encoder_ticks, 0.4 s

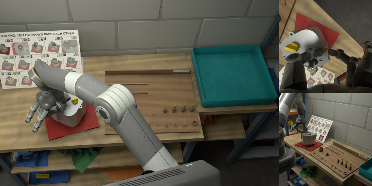R joints -31 50 9 70 -28 71 -96, 611 403 169, 0 0 -100, -47 89 0, 12, tips 0 -19 157, 30 119 161, 0 17 160, -30 120 161. Torso joints 864. Base. Camera -160 240 1441, 52 -15 -84, -21 -98 4
1698,2622,2156,2843,1728,2855,953,12,0,-19,157,30,119,161,0,17,160,-30,120,161,864,0,0,2048

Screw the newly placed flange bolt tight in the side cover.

1698,2624,2157,2841,1726,2856,948,2,0,-14,158,30,124,157,0,12,160,-30,125,157,864,0,0,2048
